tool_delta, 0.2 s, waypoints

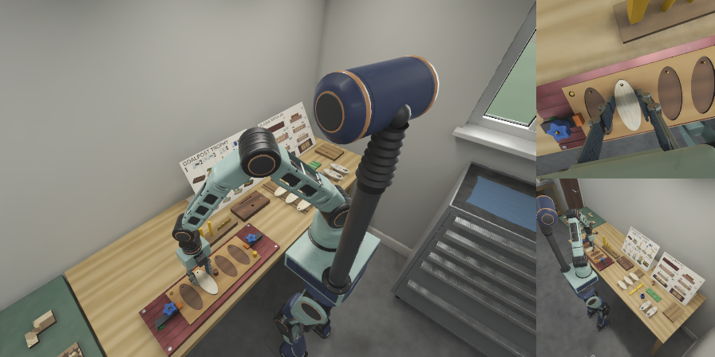R -248 883 476, 0 100 0, 67 0 74, 47. Base. Camera 942, 0 65 76, 100 0 0

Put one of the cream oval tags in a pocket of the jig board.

R500500504500500500491 B500500500
